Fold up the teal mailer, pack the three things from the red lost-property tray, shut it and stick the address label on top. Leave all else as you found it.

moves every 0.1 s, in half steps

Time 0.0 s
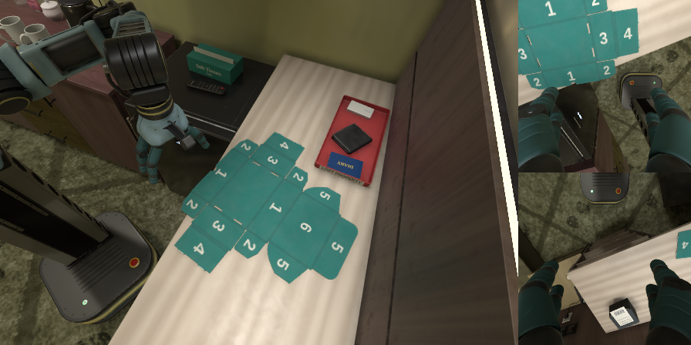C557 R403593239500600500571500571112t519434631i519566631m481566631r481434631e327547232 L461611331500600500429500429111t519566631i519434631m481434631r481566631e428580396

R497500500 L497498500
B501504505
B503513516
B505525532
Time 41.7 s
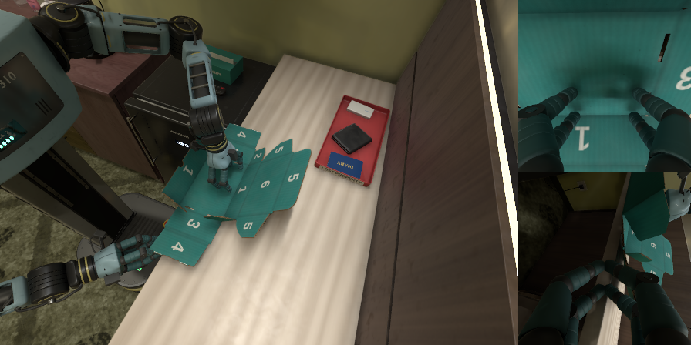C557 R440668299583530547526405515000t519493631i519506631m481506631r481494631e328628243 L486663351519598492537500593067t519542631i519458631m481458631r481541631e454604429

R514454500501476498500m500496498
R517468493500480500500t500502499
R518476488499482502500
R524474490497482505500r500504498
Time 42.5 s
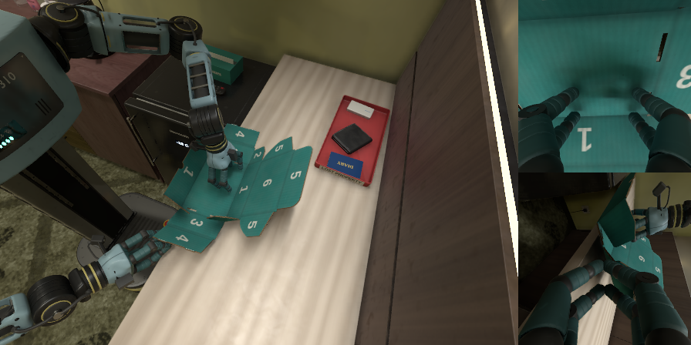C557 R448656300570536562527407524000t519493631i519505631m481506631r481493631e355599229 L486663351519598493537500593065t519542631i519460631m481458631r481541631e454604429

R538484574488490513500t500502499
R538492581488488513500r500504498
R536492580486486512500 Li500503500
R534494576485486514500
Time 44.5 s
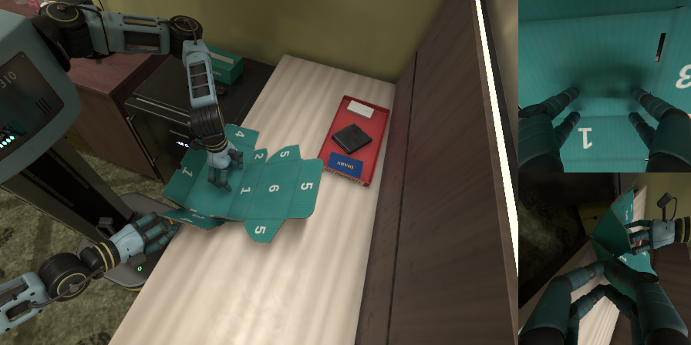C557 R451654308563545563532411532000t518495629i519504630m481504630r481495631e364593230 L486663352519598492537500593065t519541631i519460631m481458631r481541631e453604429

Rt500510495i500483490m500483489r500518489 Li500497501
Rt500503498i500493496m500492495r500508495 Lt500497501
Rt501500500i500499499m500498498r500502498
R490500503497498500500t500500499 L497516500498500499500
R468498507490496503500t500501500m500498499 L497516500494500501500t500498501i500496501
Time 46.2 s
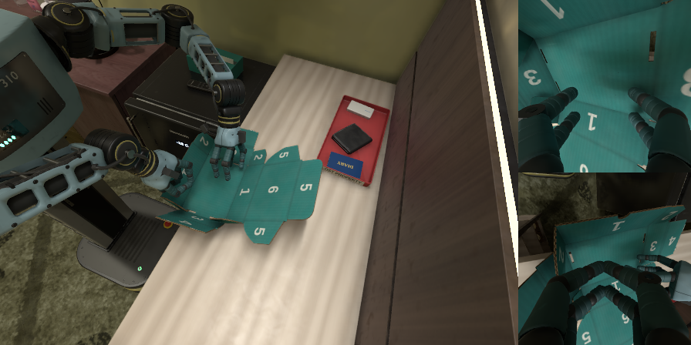C557 R459641334533591526534463586000t518494628i519504628m481505628r481495628e402566262 L486659355499586449542547578062t519537631i519458631m481458631r481541631e444604446

R593548500466488513500t500496502i500503501m500503501r500497501e562544603 Lt500505500
R587558488470490511500t500496501i500503501 Lt500506500
R573560483475492507500 Lt500506500
R556554483482494504500t500508496i500488494m500488494r500512494 Lt500507500
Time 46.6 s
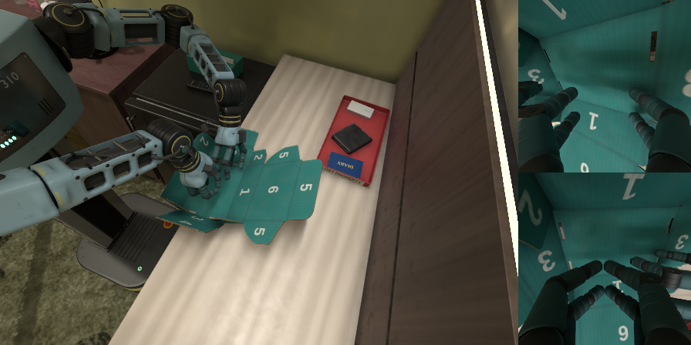C557 R475649334523597509530484594001t518490630i519507629m481508629r481492629e411574279 L486659354498584446542550576063t519538631i519458631m481458631r481541631e444604446

R536546487489498502500t500519490i500475483m500474483r500526483 Lt499507500
R519540491t500523486i500469476m500469475r500531475 Lt499508500
R506536495497500498500t500516491i500477484m500476483r500524483
R501534496t500509495i500486491m500485490r500515490 L498506499t500509500
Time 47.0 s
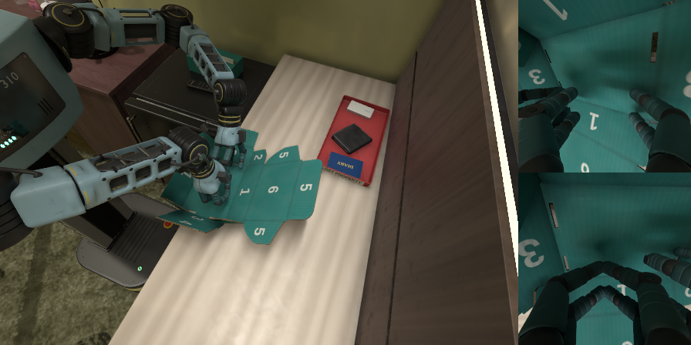C557 R481658333521598503528491596000t518494628i519503627m481505628r481495628e413580284 L486659354498584446542550576064t518539631i519458631m481458631r481541631e444604446

R498534496t500502499i500495497m500494497r500506497
R500532497t500496502i500504502m500504502r500496502 Lt500509500
R500526497t500496502i500505502 Lt500510500
R498516499m500503501r500497501
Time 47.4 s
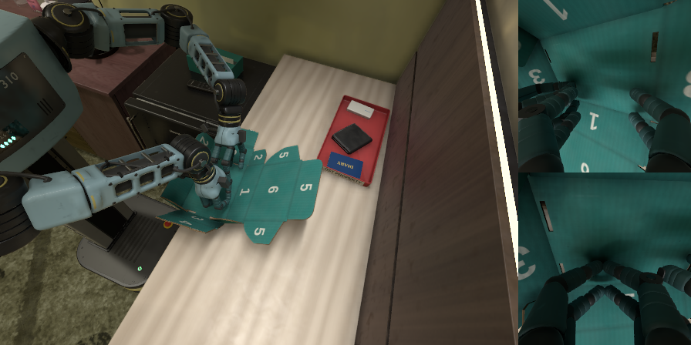C557 R481663332522598502528492596000t518491629i519505628m481507629r481493629e414584285 L486659354497584446541550576064t519539631i519458631m481459631r481541631e444604446

Rt500507497i500489495m500489494r500511494 Lt500511500
Rt500517491i500474483m500475483r500526483
Rt500522487i500468476m500469476r500531476 Lt500512500m500498500
Rt500518489i500474480m500473480r500527480
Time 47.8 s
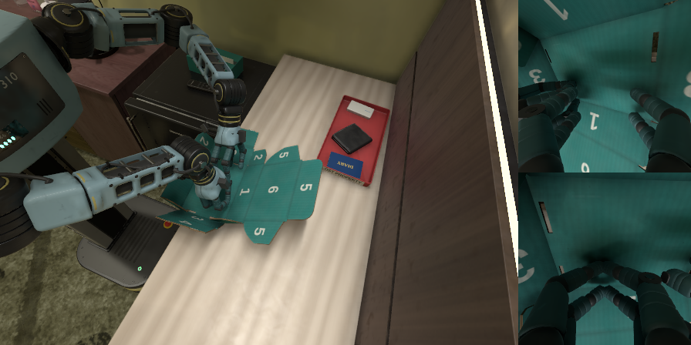C557 R481664332522598502528492596000t518494627i519503627m481505627r481495627e414584285 L486658354498584446541550576065t519540631i519458631m481459631r481541631e444604446

Rt500512494i500482488m500482488r500519488
Rt500505497i500490494m500490494r500510494 Lt500513500
Rt500499501i500500499m500500499r500501500 Lm500497500
Rt500495502i500505502m500505502r500495502
Rm500505502 Lt500514499m500496499
Rt500504498i500490494m500491495r500510494
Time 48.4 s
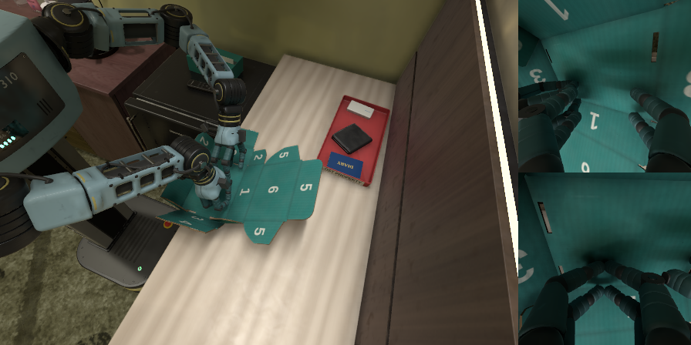C557 R481664332522598502528491596000t518493628i519508629m481507628r481491629e414584285 L486658354498584446541550576065t519540632i519458631m481460631r481541631e444604446

Rt500514492i500475483m500477484r500525483
Rt500512493i500477485m500479486r500523485 L499500502t500494500i500511500m500510500r500489500
Rt500495502i500499499m500500499r500502499 L501486506t500490500i500512500m500512501r500487501
Rt500472505i500527505m500527505r500474505 L503472512t500489500i500512500m500512501r500488501
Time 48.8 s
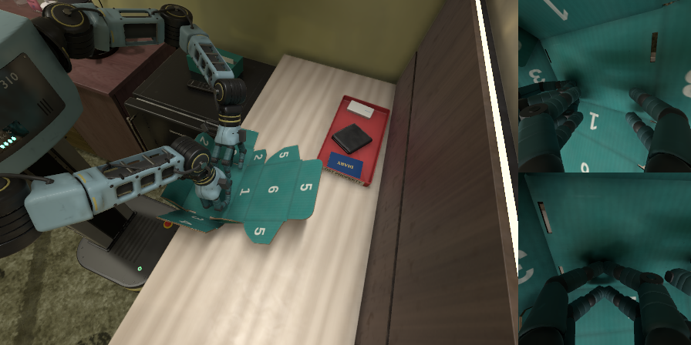C557 R481664332522598502528491596000t518493627i519504627m481505627r481494627e414584285 L486658355497584446541550576055t519536632i519465631m481465631r481535631e443604447

Rt500465504i500539504m500539504r500462504 L503464517t500488500i500512500m500512500r500488500
Rt500463503 L508470523499498502500t500487500i500512500m500512500r500487500
Rt500466500i500521500m500520500r500479500 L519480528498496506500t500487500i500512500m500513500r500487500
Rt501473500m500508500r500492500 L532488535495492511500t500488500i500512500m500512500r500488500
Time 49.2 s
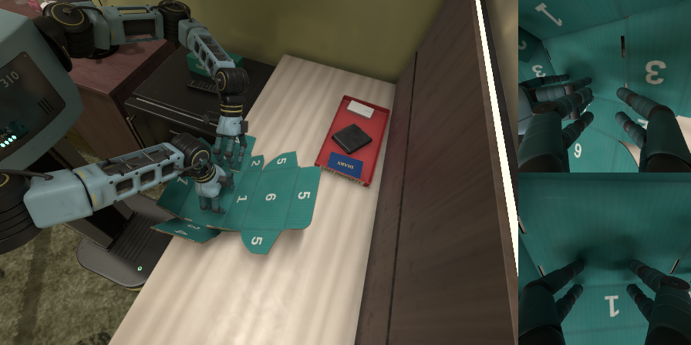C557 R481663333522598502528492596061t518463630i519540631m481540631r481460631e414583285 L488653359497584445540551576026t519520632i519478631m481479631r481520632e442602449

Rt501479499 L540492543494490515500t500493498i500511497m500511497r500489497
R500510497t501487499i500501500m500501500 L546494550493488517500t500496500i500504500m500504500r500496500
R501510498501500498500t501494500 L549494555492486519500t500493497i500509496m500509496r500490496
Rt500500501i500499500m500499500r500501500 L553494557489484522500t500486495i500518492m500518492r500482492
